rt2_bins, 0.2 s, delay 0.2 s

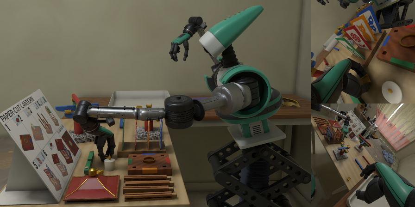R 297 -367 333, 0 0 -100, 87 50 1, 40, tips 15 19 124, 24 74 125, 7 74 125, -10 40 66, -21 39 60. L 605 247 21, 0 0 -100, 43 90 0, 21, tips 15 -28 124, 23 -64 125, 7 -64 125, -9 -40 59, -21 -40 53. Base. Camera 392 1473 498, 2 -98 -22, -100 -2 0

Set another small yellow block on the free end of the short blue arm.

0 128 128 128 128 128 128 147 128 128 128 128 128 128 128 128 128 128 128 128 128 128 128 132 118 153 128 128 132 238 128 128 128 128 128 128 128 128 128 128 127 127 128 127 127 128 128 128
